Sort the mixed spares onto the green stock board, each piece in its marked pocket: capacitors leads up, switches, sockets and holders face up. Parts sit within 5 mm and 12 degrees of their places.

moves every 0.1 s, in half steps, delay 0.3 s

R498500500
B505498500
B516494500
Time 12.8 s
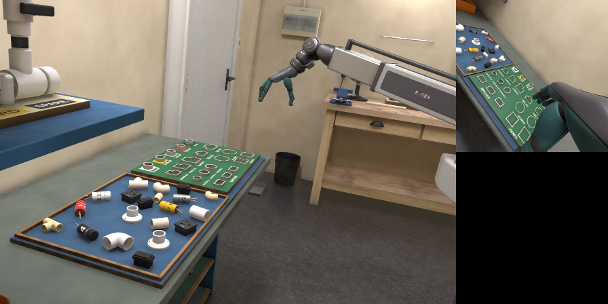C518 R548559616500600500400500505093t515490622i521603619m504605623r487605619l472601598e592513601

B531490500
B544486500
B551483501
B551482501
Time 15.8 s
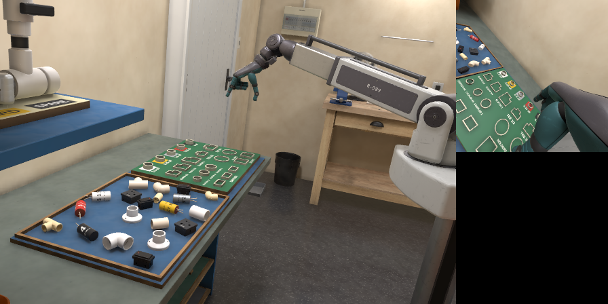C518 R515559624500600500400500505057t515496622i515598620m506537587r491531578l481532571e560514609

R465536385500504500500i500494501
R465536385500504500500t500501500i500498500
R465536385500504500500i500497500
R463536385498504500500
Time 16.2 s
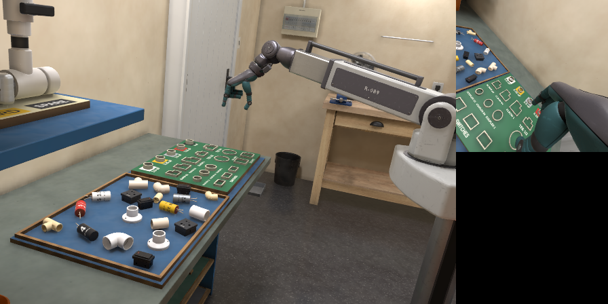C518 R510565606500600500400500508041t515507622i516590622m506537587r491531578l481532571e557519590

R465536385498504500500t500502500
R464536383i499500500
R465534385500504500500
R465536385
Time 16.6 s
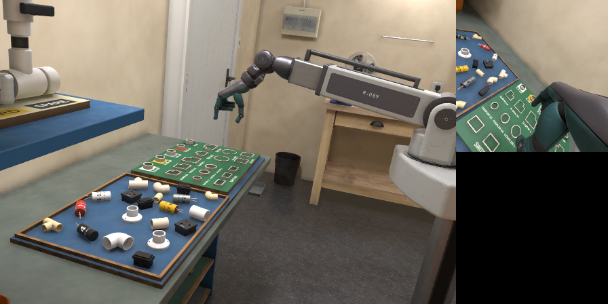C518 R502573579500600500401500511037t515509622i516585622m506537587r491531578l481532571e552526569

R465536385498504500500
R465536385498504502500
R465536387498504502500
R465536385500504500500
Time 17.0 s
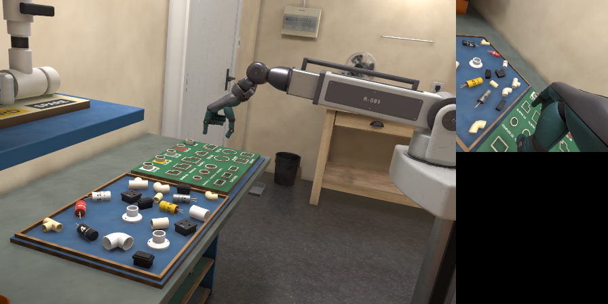C518 R495581555501600501401501514035t515511622i515585622m506537587r491531578l481532571e546532548

R465536385500504500500
R465536387498504500500
R467536386498504500500
R465536385
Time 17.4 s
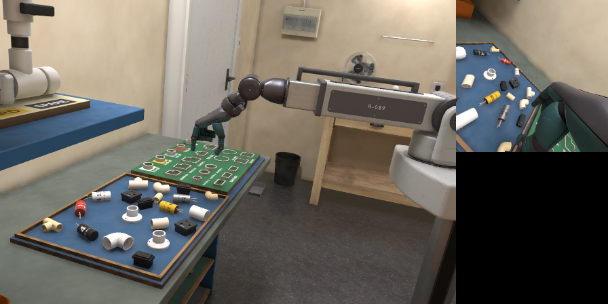C518 R488588530500600501402500517035t515511622i515585622m506537587r491531578l481532571e540538527

R465536385498504500500
R465536387498504500500
R465536387500504500500
R465536387500504500500
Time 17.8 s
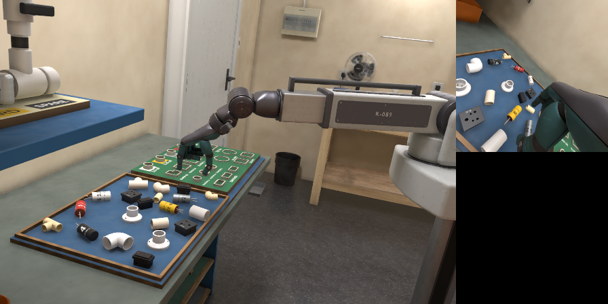C518 R482595509500600501402500520035t515511622i515585622m506537587r491531578l481532571e533545507

R465534385
R465534387498504500500
R465536387498504500500
R468536390498504500500
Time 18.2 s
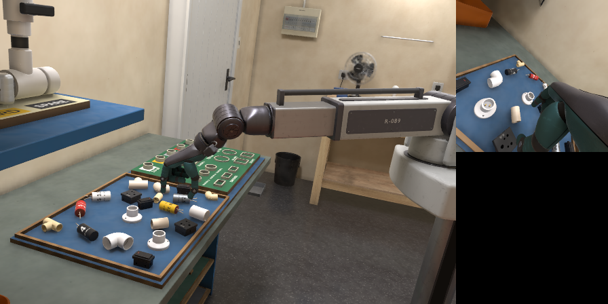C518 R474603482500600501403500523035t515511622i515585622m506537587r491531578l481532571e525551485

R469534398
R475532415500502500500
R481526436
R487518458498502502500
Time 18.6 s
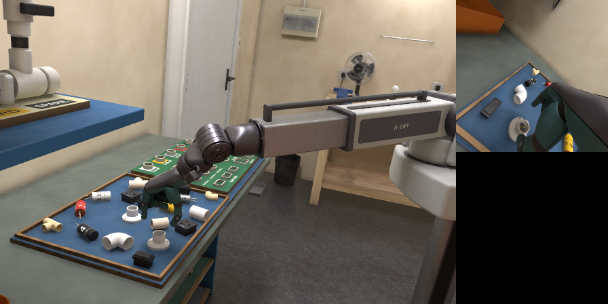C518 R467610460500600501403500526035t515511622i515585622m506537587r491531578l481532571e517557463

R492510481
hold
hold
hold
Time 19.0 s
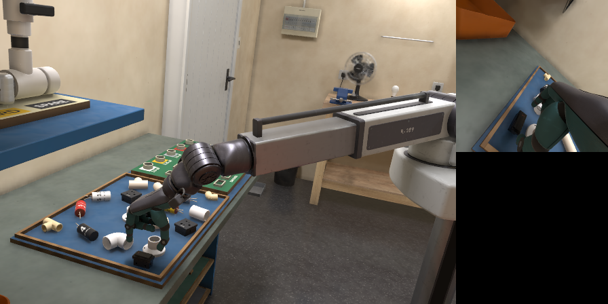C518 R463616444500600501404500527035t515511622i515585622m506537587r491531578l481532571e512563450

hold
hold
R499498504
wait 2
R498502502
